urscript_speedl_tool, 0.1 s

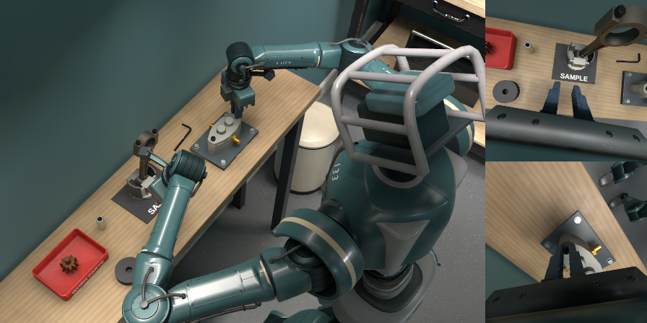R 33 1240 1065, -1 100 0, 46 1 -89, 12. L -148 1174 760, -36 88 31, 65 0 76, 22. Base. Camera 1320, 3 81 58, 100 -4 0

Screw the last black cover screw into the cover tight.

speedl(in_tool([0.000, 0.000, 0.000, -0.01, -0.01, -2.14]), a=5) # right
rq_move(205) # right
speedl(in_tool([0.000, 0.000, 0.000, 0.00, 0.00, 0.00]), a=5) # left
rq_move(204) # left
set_base([0.000, 0.000, 0.00])
